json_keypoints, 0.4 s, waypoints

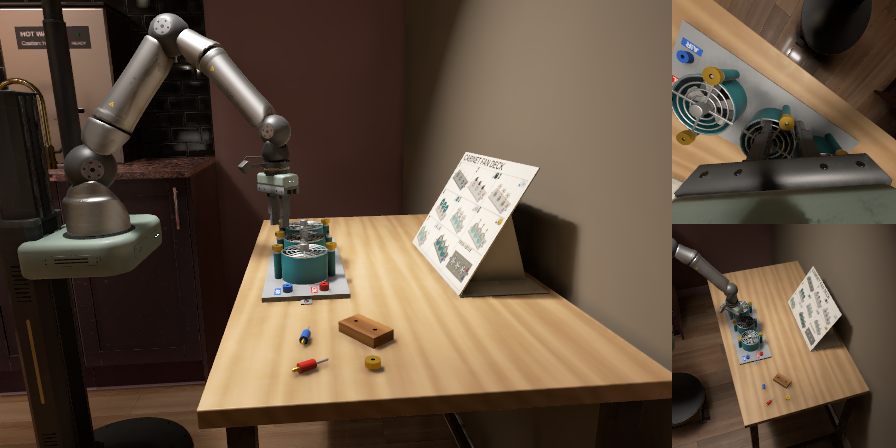R 495 -34 118, 0 0 -100, -64 77 -1, 33. Camera 559 -1179 374, 7 97 -23, 100 -7 -2
{"arm": {"points": [494.8, -33.6, 238.4, 512.2, -54.6, 118.5, 478.2, -13.5, 118.3]}}

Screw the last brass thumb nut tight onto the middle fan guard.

{"arm": {"points": [510.6, -106.3, 259.3, 540.6, -124.6, 141.5, 496.0, -95.6, 137.7]}}
